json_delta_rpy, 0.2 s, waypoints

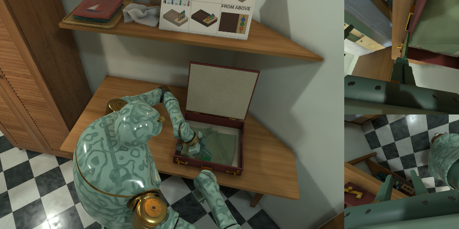R 377 -154 71, 18 2 -98, -97 -15 -18, 41. L 458 10 160, 58 -40 -71, 56 83 -1, 3. Base. Camera 45 -524 1184, 24 62 -75, 93 -36 1

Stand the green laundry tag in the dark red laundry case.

{"right": {"position": {"x": 0.1, "y": 0.3, "z": 0.3}, "rotation": {"roll": 0.2, "pitch": -0.2, "yaw": 0.0}}, "left": {"position": {"x": -4.0, "y": -6.5, "z": -1.6}, "rotation": {"roll": 0.0, "pitch": 0.1, "yaw": 0.1}, "grip": 0.04}, "base": {"forward": 0.1, "left": 0.0, "turn_left": 0.0}}
